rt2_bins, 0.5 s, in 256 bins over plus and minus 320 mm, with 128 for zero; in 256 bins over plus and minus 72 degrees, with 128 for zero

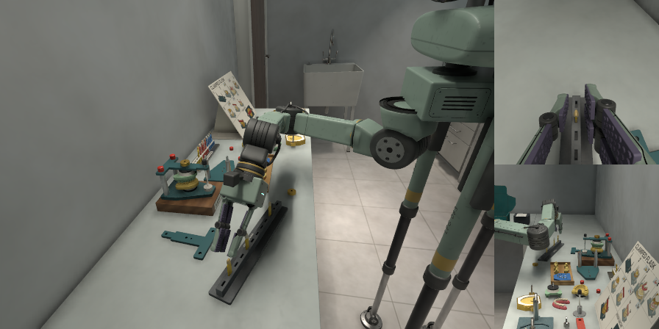R 590 344 110, 15 69 -71, 98 -21 0, 20. Base. Camera 427 691 503, 26 -84 -48, -96 -27 -5

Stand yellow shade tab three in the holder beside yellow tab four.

0 128 128 115 128 128 128 213 128 128 128
